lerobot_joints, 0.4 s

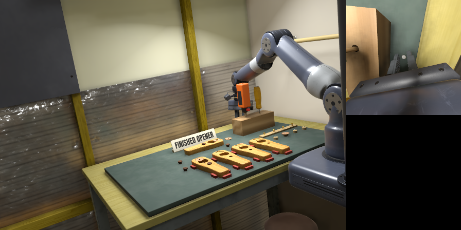R joints 8 64 46 10 75 55, 656 -48 33, -8 18 -98, 92 40 0, 22. Torso joints 519. Base. Camera -534 847 437, 89 -41 -20, -44 -88 -15
{"j1.pos": 8.2, "j2.pos": 64.2, "j3.pos": 46.5, "j4.pos": 9.9, "j5.pos": 75.4, "j6.pos": 55.5, "grip.pos": 20, "t1.pos": 519.0, "forward.pos": 0.0, "left.pos": 0.0, "turn_left.pos": 0.0}

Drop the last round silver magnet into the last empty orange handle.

{"j1.pos": 8.0, "j2.pos": 64.2, "j3.pos": 46.4, "j4.pos": 9.4, "j5.pos": 75.5, "j6.pos": 55.9, "grip.pos": 7, "t1.pos": 519.0, "forward.pos": 0.0, "left.pos": 0.0, "turn_left.pos": 0.0}
